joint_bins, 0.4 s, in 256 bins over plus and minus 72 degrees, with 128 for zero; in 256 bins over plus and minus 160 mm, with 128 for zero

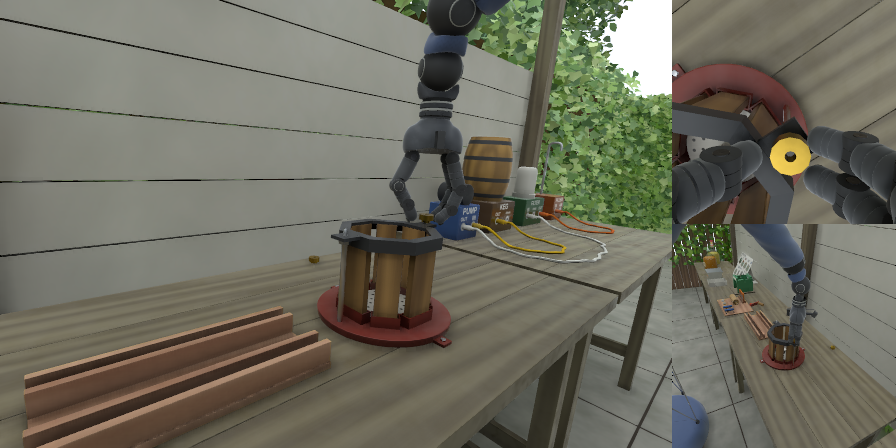R joints 3 131 -36 116 -46 24 -88, 434 -756 188, 0 0 -100, -94 -33 0, 30, tips 0 -27 177, 15 26 178, -15 26 178. Torso joints 643. Base. Camera 409 -43 297, 27 -94 -20, -96 -29 6

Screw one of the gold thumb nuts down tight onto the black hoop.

121 135 125 129 140 130 54 51 128 128 128 128 128 128 128 128 128 128 128 128 128
